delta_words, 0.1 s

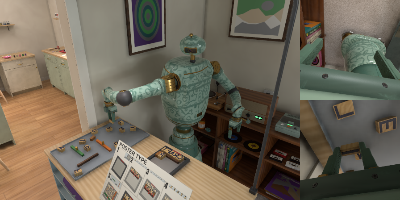R -311 776 1348, 1 100 0, 66 0 -75, 39. L 609 949 1366, 0 100 0, -76 0 -65, 110. Base. Camera 1711, -2 42 91, 100 4 0

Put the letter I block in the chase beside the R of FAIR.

R right 22 up 2 near 50 cw 8 close 9 L right 0 B500500500
